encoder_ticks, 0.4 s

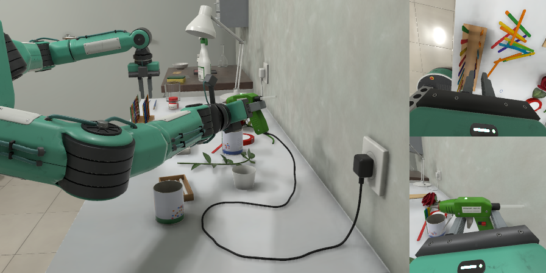R joints 76 4 -91 75 158 25 79, 735 241 182, 68 73 -3, 69 -62 37, 55. L joints 115 103 -107 102 84 -98 -87, 381 676 137, 0 4 -100, 100 5 1, 18. Torso joints 523. Base. Camera 636 -801 438, -3 95 -30, 100 2 -4
2910,2092,1007,2901,3844,2334,2947,55,3357,3216,825,3210,2999,938,1053,18,523,0,0,2048

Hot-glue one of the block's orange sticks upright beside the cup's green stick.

2909,2092,1008,2901,3844,2334,2947,55,3337,3227,809,3207,2991,974,1041,18,523,0,0,2048
